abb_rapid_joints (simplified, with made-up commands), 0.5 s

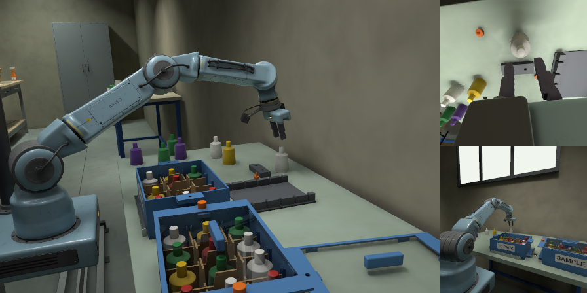R joints -16 56 -22 48 -2 77 -29, 775 99 128, 24 1 -97, 11 -99 1, 30. Torso joints 450. Base. Camera 253 -997 401, 27 93 -25, 95 -29 -4
MoveAbsJ [-16.3,55.6,-22.0,48.3,-2.3,76.9,-28.9], v10, fine, tool0;
g_MoveTo 30.2;
Set_torso [450.5];
Set_base [0.0,0.0,0.0];

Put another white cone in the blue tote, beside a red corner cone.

MoveAbsJ [-16.1,56.3,-21.6,48.3,-1.4,75.1,-28.3], v20, fine, tool0;
